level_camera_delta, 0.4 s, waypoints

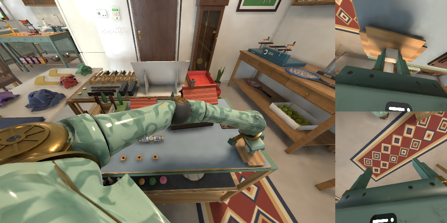R 477 295 -273, 1 100 0, 35 0 94, 110. L 401 496 287, 43 90 1, -3 0 100, 29. Base. Head 39 42. Camera 539, 0 67 74, 100 0 0

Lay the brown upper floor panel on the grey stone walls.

R500500500 L500483500500500500490 B500500500
